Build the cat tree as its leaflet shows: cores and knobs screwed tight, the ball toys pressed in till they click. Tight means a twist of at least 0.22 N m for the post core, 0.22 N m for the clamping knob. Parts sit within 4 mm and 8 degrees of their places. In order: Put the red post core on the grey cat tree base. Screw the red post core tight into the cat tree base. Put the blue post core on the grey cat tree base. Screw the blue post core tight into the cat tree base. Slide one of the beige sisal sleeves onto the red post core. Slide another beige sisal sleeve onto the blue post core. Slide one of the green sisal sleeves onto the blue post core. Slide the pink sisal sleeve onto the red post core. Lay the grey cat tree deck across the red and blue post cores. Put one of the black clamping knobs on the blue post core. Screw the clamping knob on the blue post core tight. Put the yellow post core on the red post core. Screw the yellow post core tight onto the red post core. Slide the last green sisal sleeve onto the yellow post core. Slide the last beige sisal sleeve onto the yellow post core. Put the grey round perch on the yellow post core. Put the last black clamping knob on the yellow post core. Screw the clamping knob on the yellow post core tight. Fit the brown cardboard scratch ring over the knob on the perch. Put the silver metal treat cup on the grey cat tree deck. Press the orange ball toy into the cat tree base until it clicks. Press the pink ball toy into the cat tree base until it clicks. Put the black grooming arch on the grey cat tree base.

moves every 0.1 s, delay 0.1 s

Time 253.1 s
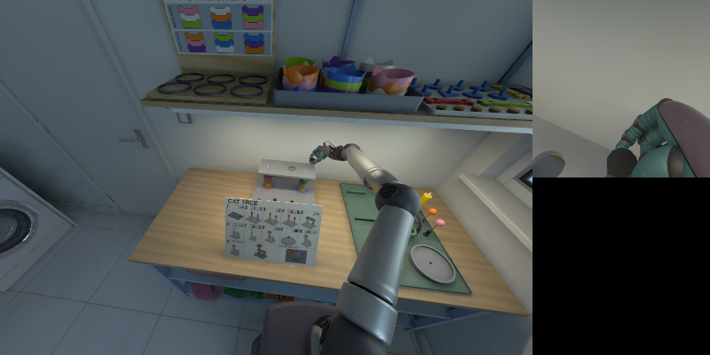C544 R563653442447584513503487599013t515528623i515567624m506545563r490543556l478542551e587595322

hold
hold
hold
hold
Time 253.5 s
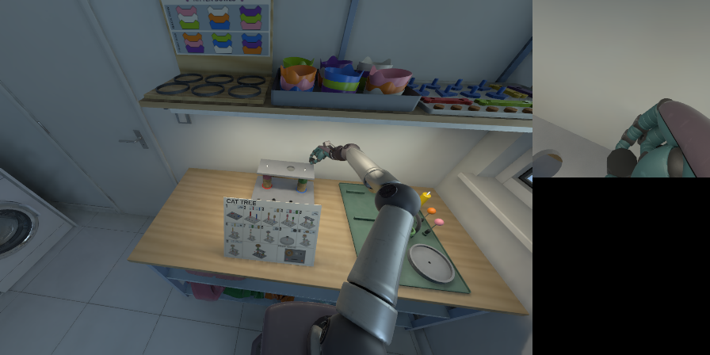C544 R562653442447584513503487599013t514528623i515567624m506545563r490543556l478542551e586595322

hold
Rt504529489
hold
hold
hold
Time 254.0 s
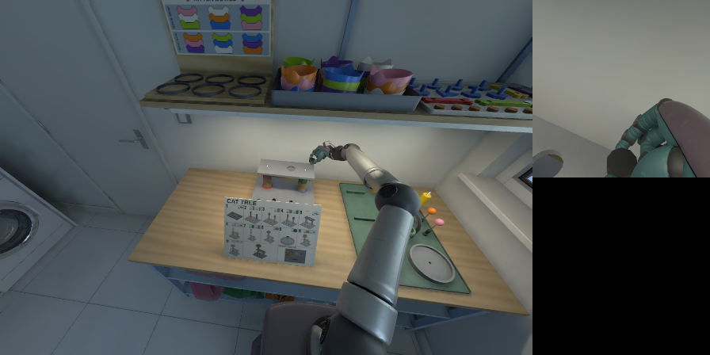C544 R562653442447584513503487599013t515528623i515567624m506545563r490543556l478542551e586595322

Re491495504
Re486491505
Re481488507
Re480489507
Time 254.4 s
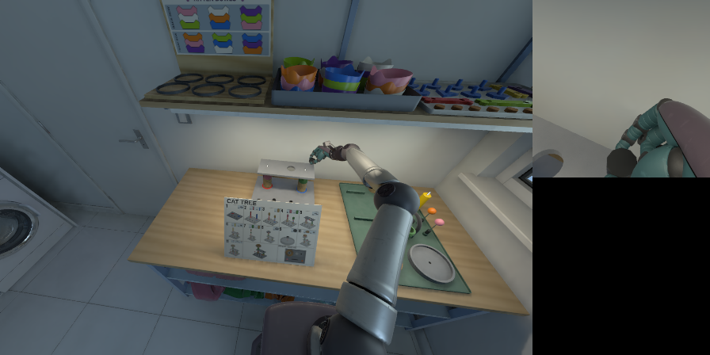C544 R562653442447584513503487599013t515528623i515567624m506545563r490543556l478542551e583592323

Re480490507
Re479491508
Re478492508
Re479494508
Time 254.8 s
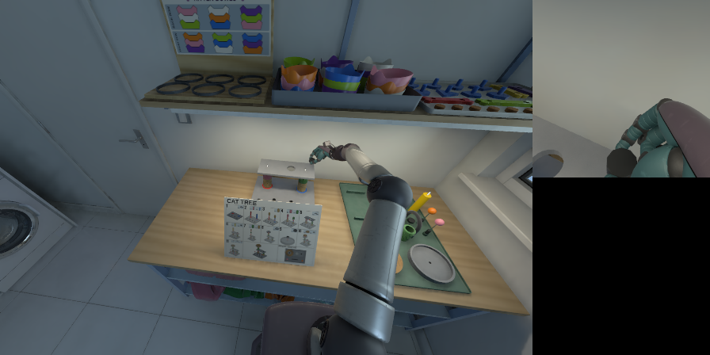C544 R562653442447584513503487599013t515528623i515567624m506545563r490543556l478542551e576589325

hold
Rt505529488i505472489
hold
hold
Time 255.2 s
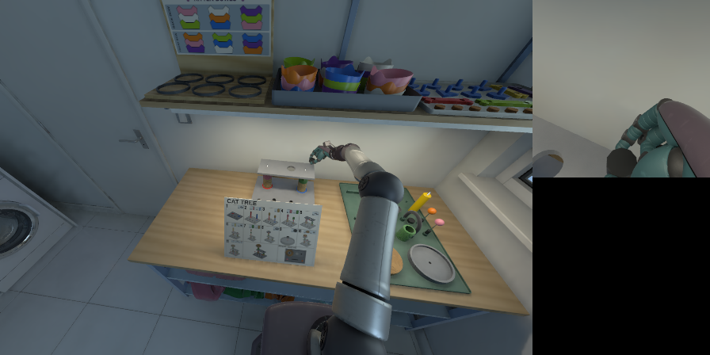C544 R562653442447584513503487599013t516528623i517567625m506545563r490543556l478542551e573588326

hold
R502508498
R503516498
R505522498
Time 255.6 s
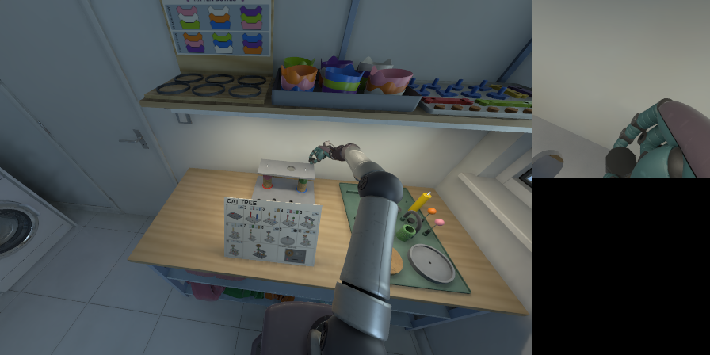C544 R562654442447584513503487599013t516529623i518567625m506545563r490543556l478542551e573589326

R504521499
R503515499500500499500
Rt505528489
hold
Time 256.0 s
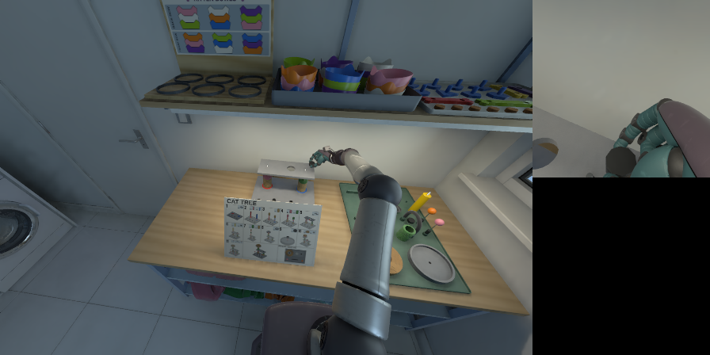C544 R563660442447584513503487599013t516529623i518567625m506545563r490543556l478542551e574592327

hold
hold
R494500497t503521493i501478493m500501499
R489501495t502513496i499486496m500501498r500501499l500500499
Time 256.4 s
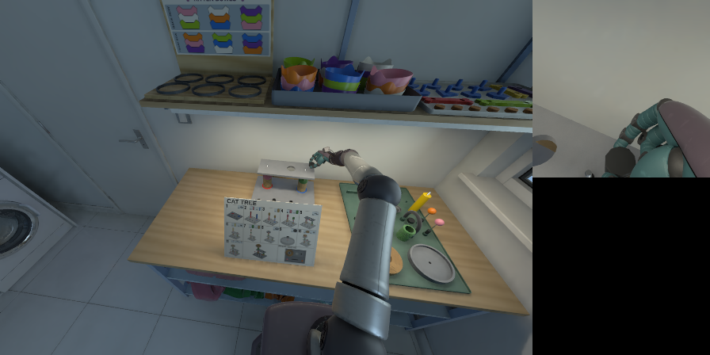C544 R563661442448584513503487599013t518528623i518567625m506545563r490543556l478542551e574592327

R484501493t502510497i499488497m500501499
R482501493i500488497
R482501493t500511497m500500501l501500501
R483501493
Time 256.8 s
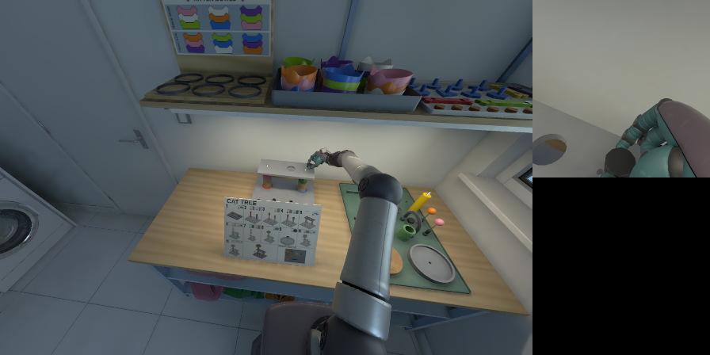C544 R560661441448584513503487599015t519527623i515568625m506546561r490544555l478542550e574589326

R488500495
Rt499513497i502487497r500499501
hold
hold
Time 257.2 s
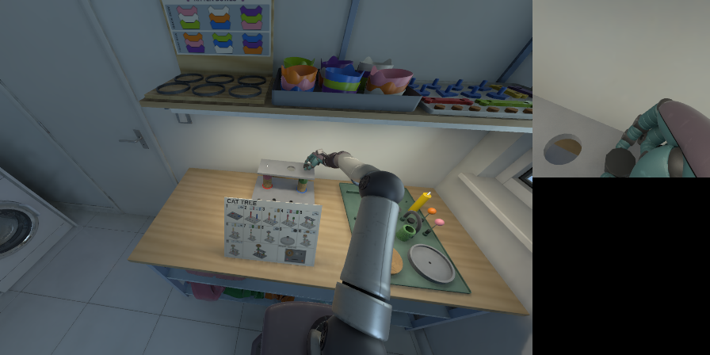C544 R555662440448584513503487599015t518527623i515568625m506546562r490543556l478542551e573587326

hold
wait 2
R501499498
hold
hold
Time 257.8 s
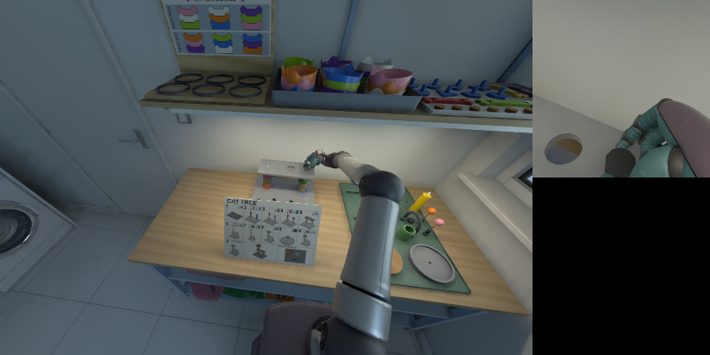C544 R555662439448584513503487599015t518527624i515568625m506546562r490543556l478542551e573587326

Rt499513497i502486497
R500499499
hold
hold
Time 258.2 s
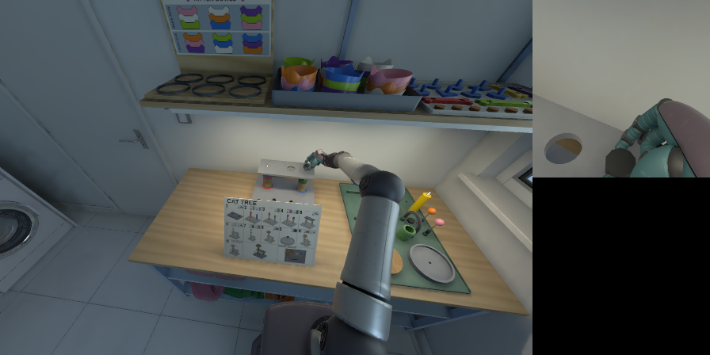C544 R555662439448584513503487599015t517527624i516567625m506546562r490543556l478542551e573587326

R499501500500500501500
R499503501
R499505501
R499505500
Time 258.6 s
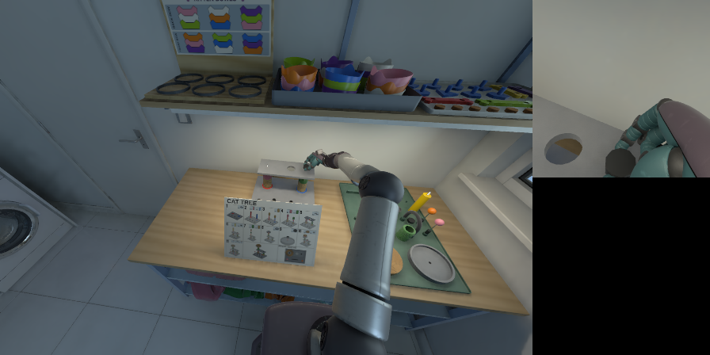C544 R555662440447584513503487599015t516527624i516567625m506546562r490543556l478542551e573587326

R500504499
R500502499
hold
hold
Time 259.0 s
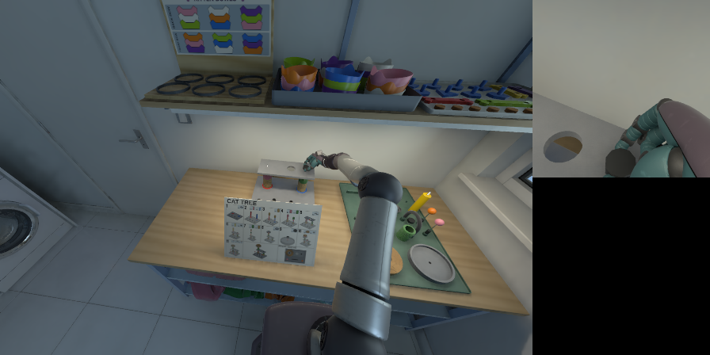C544 R555664440447584513503487599015t516527624i516567625m506546562r490543556l478542551e573589326

Rt501515496i502485496
hold
hold
R500500499
R500500499500502500500
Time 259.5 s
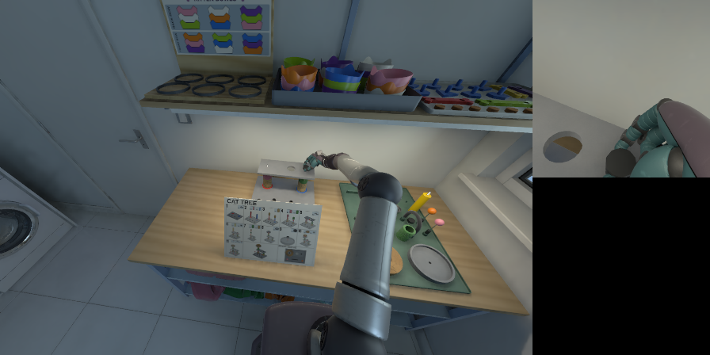C544 R555664440447584513503487599015t516527624i516567625m506546562r490543556l478542551e573589326

R502500498500510500500
R504499498500520500500
R503498496500534500500t501516495i502483494
R502499495500543500500t500520494i502480493
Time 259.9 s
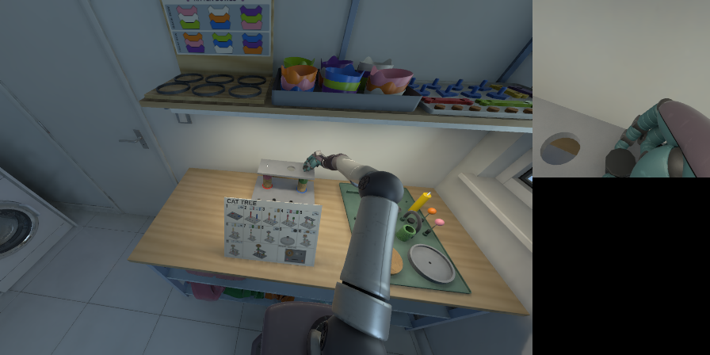C544 R555664440448584519515487598015t517527624i516567626m506546562r490543556l478542551e572584325

R501499494500545499500t500524492i503477491
R500500494500542499500t501527490i504474490
R501501494500536499500t500515496i502485496
R502500494500528499500t500501500i500498500
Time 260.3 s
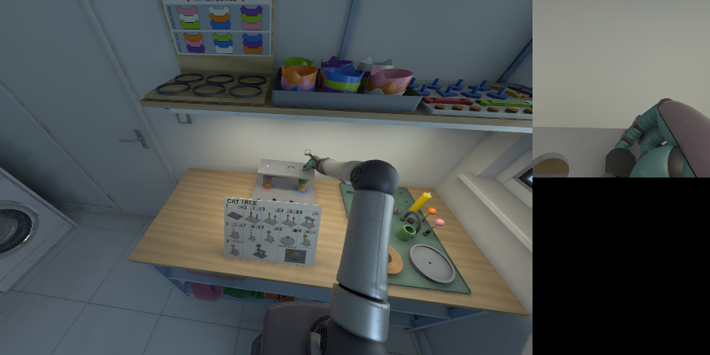C544 R555665440460584537552488584013t518528624i516567625m506546562r490543556l478542551e561575324

R502497496501519499500t499497501i498501500
Rt498495500i499503499
R506498494t497493500i499504499m500499502r500499502l500499501
R513499486t497493500i500505500m500499506r500497503l500498503
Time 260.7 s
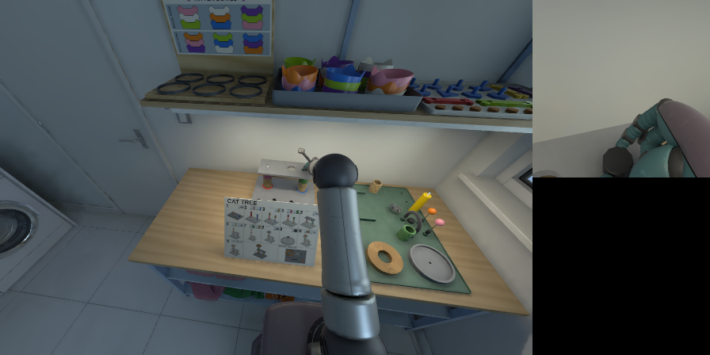C544 R556664440471584546572487568020t518524624i515571625m506546562r490543556l478542551e538573326

R518499486500498500500t497495500i500503500r500498506l501498506
R522499496500492500500t498498500m500500506r500499505l500499504
R515498510500487500500t499500500m500500505l500500502
R501499520500483500500m500499505r500500502l500500502
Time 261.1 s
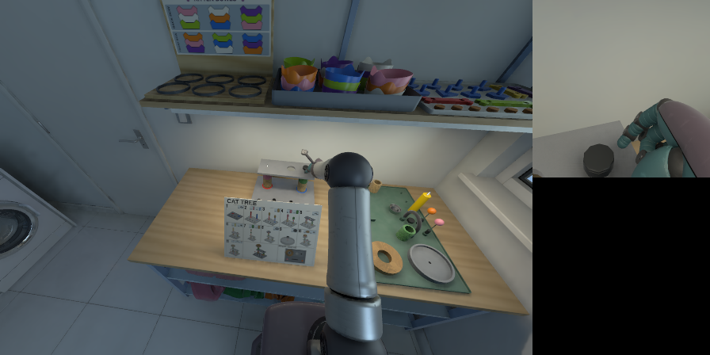C544 R561664437470584545570487570027t515518624i515575625m506544569r490541562l478540556e552572324

R486499524500482500500m500499504r500500502
R474499524500482500500m500500502r500500502
R468499518500482501500m500500501r500500502l501500501
R465501507501482500500t507508500l501500501
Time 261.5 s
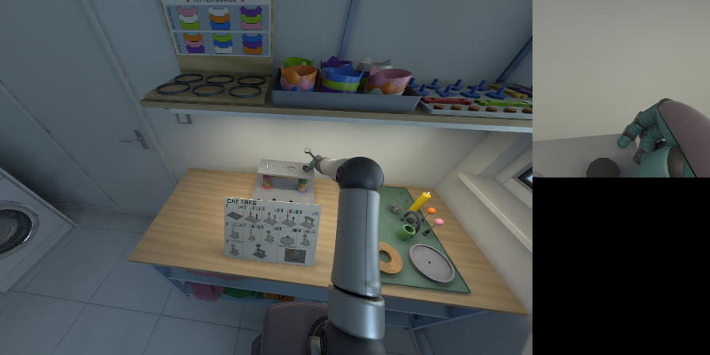C544 R559664443463584539557488581033t509512624i515575625m506543574r490541564l478540558e555576327

R473501492501482500500t506511500e527503495
R486498476501482500500t502504500r500500501l500499501
R501496471501482501500t499500500
R517497474501482501500
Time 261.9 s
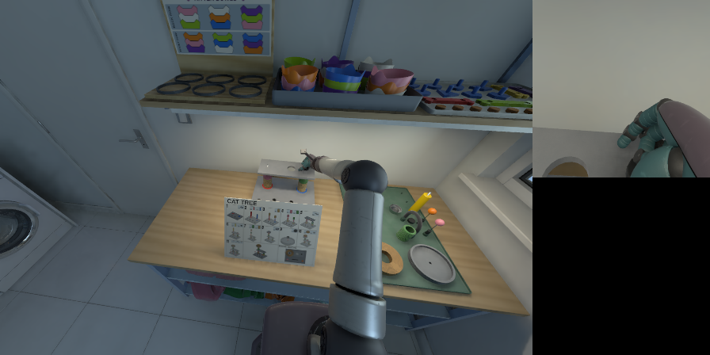C544 R550665442456584531541487591024t516521624i515575625m506543574r490541566l479540559e561578326

R529498482500482501500
R537499488500482501500
R541499497500482500500
R538499508500482500500i499490499
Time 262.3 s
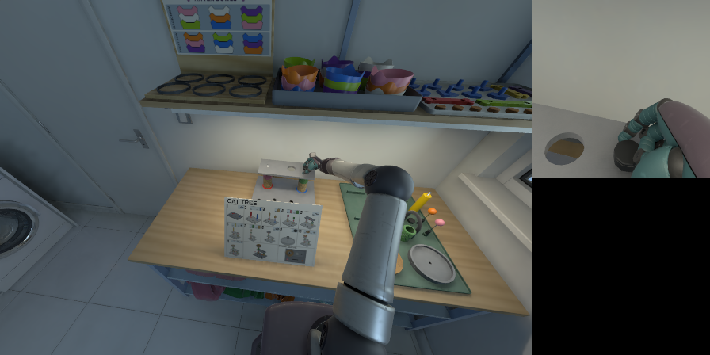C544 R555664436450584522522487597029t515519624i516583626m506543574r490540566l478539559e574580322

R525499518500484500500i499489499
R508501526i500497500
R491501524i500501500
R477500516500498500500
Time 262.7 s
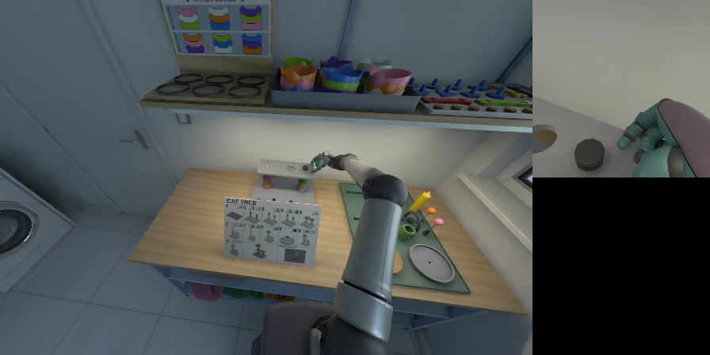C544 R564664441447584513504487599024t515519624i515573625m506543574r490540566l478539559e574594328

R469499508
R464499503
R462500497i500500501
R463501489t509505501
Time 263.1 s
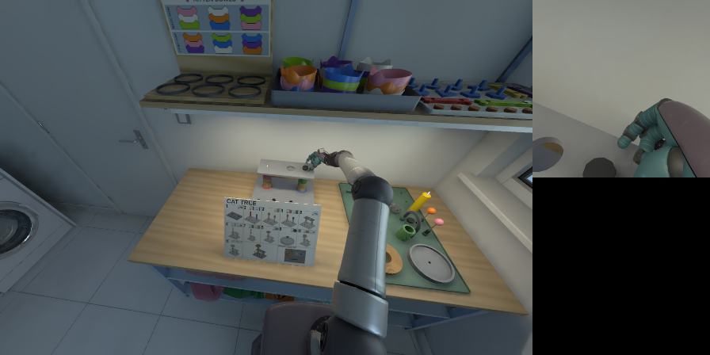C544 R556664445447584512503487599032t507512624i515575625m506543574r490540566l478539559e570594330

R475500482t510510500
R492499473t504506500
R509498473t499501500
R523499480t498499500
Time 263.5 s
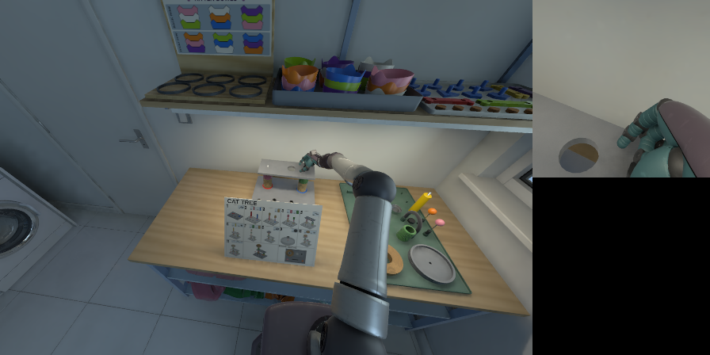C544 R549665439447584513503487599024t517520624i515575626m506543574r490540566l478539559e573586325

R531499489
R536500495t499499500
R539499500i499496499
R536499508i499491498
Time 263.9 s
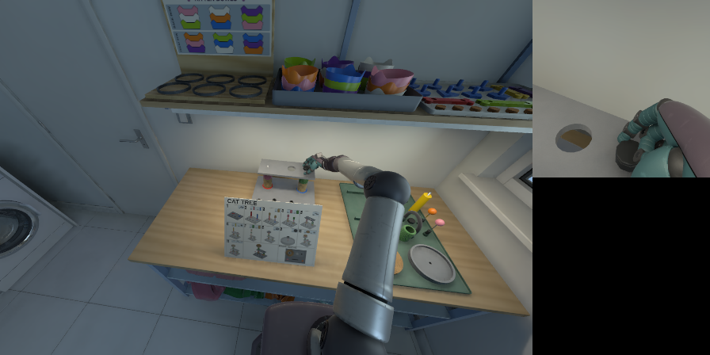C544 R557664436447584512503487599030t515519624i516584626m506543574r490540566l478539559e578587323

R522499516i500489498
R506500525i500497500
R490500524i500500501
R478500517i500502501
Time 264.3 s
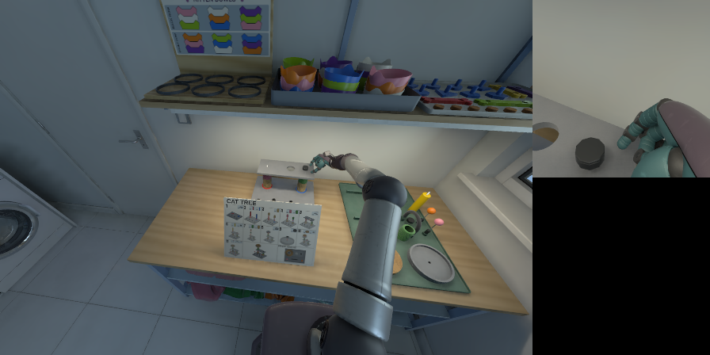C544 R564665441447584512503487599025t515519624i515573625m506543574r490540566l478539559e575595328

R469499508i500501500
R464499502
R462499497
R463501489t508506500
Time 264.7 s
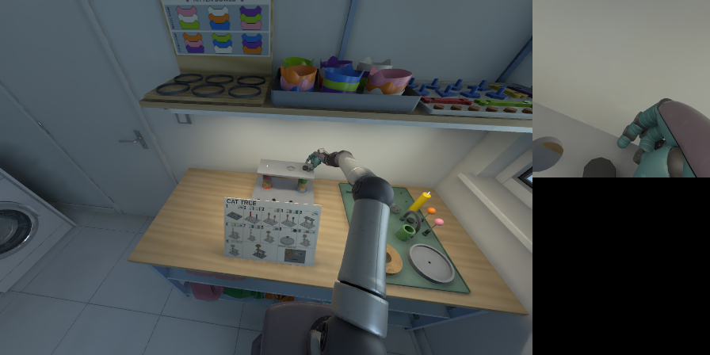C544 R556664445447584512503487599033t508512624i515575625m506543574r490540566l478539559e570594330

R475501482t508510500
R493499473t503505500
R509498472t500501500e514480485
R523498480t498499500e514490489
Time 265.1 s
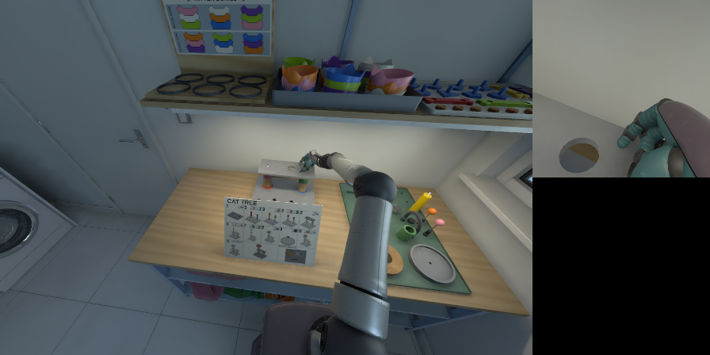C544 R549665439447584513504487599024t517520624i515575625m506543574r490540566l478539559e573586325

R531499489
R536499495
R540500501
R536499508i499491499
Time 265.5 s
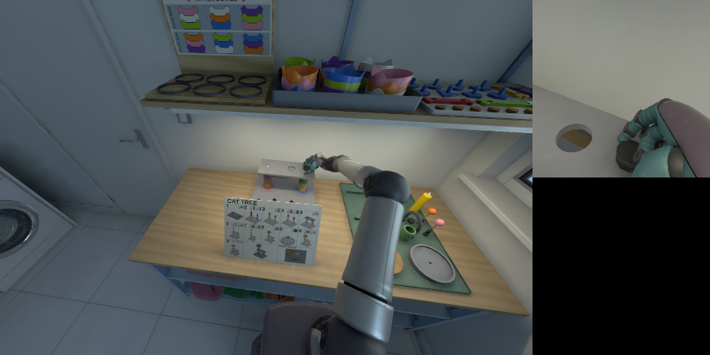C544 R557664436447584512503487599030t515519624i516584626m506543574r490540566l478539559e577587323

R522500516i499489499
R506500525i500497500
R491501524
R477499517i500501500
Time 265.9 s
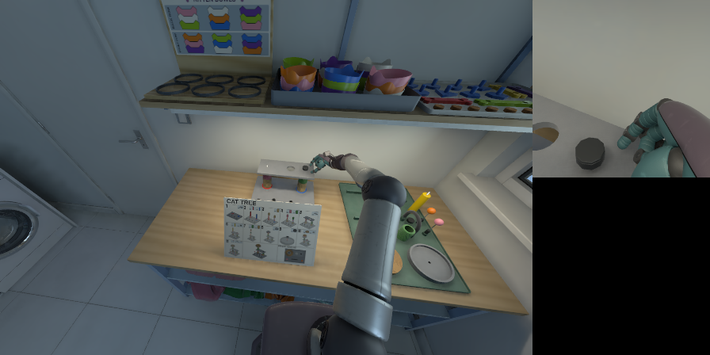C544 R564665441447584512503487599025t515519624i515574625m506543574r490540566l478539559e575595328

R469499508i500501500
R464498502
R462499497
R463501489t508506501
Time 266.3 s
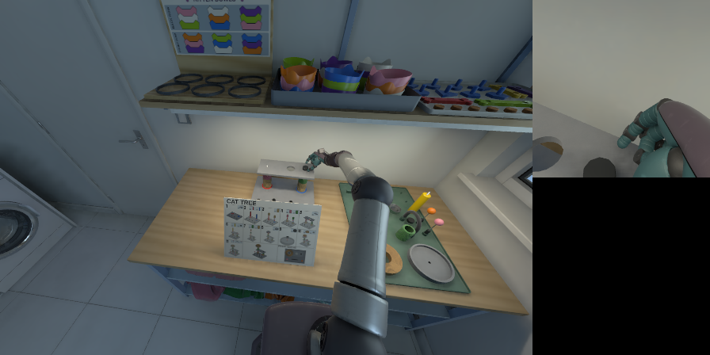C544 R556664445447584512503487599033t508512624i515575625m506543574r490540566l478539559e570594330

R475501482t508511500
R493499473t503505500
R509498473t500501500
R523498480t498499500
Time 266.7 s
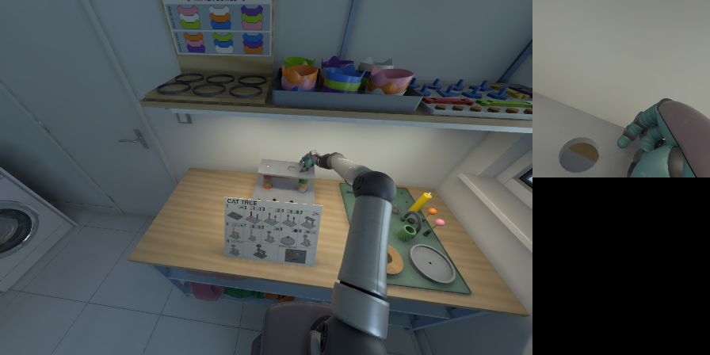C544 R549665439447584513504487599024t517520624i515575625m506543574r490540566l478539559e573586325

R531500489
R535499495t499499500
R539500501i499496500
R536499508i499491499
